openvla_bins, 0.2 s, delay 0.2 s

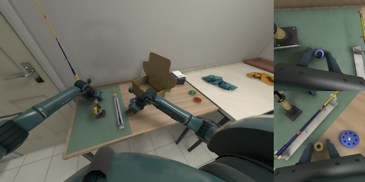R -53 119 609, -57 46 69, 36 -61 70, 42. L -294 59 687, 1 40 92, 100 2 -2, 44. Base. Head -17 41. Camera 518, 0 -75 -66

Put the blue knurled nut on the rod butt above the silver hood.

128 128 128 128 128 128 41 128 128 128 128 128 128 49 128 128 128 128 128
